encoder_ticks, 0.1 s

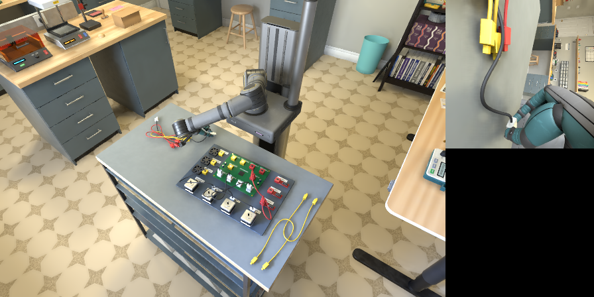R joints -39 68 -70 90 28 109 75, 352 -46 882, -49 47 -73, -69 -72 0, 6, tips 13 26 105, 13 50 105, 5 38 53. Torso joints 508. Base. Camera 1007 602 1758, -51 -45 -73, -62 78 -5
1603,2827,1250,3075,2367,3291,2901,6,13,26,105,13,50,105,5,38,53,508,0,0,2048

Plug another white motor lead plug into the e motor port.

1592,2829,1256,3092,2374,3279,2906,0,15,47,97,17,30,97,5,38,52,508,0,0,2048
